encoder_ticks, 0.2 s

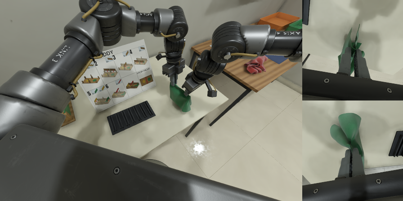R joints 104 15 -103 106 -69 3 129, 512 -66 150, 13 13 -98, -79 62 -2, 2. L joints 102 2 -106 71 -70 26 35, 568 9 150, -11 -19 -98, 81 -59 2, 8. Torso joints 757. Head 15 55. Camera 119 19 592, 56 15 -82, 26 -97 0
3233,2224,871,3258,1259,2079,3519,2,3206,2074,836,2852,1249,2346,2446,8,757,2216,2672

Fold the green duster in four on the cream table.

3242,2229,893,3353,1260,2053,3540,0,3205,2154,902,3060,1243,2241,2639,4,758,2216,2672
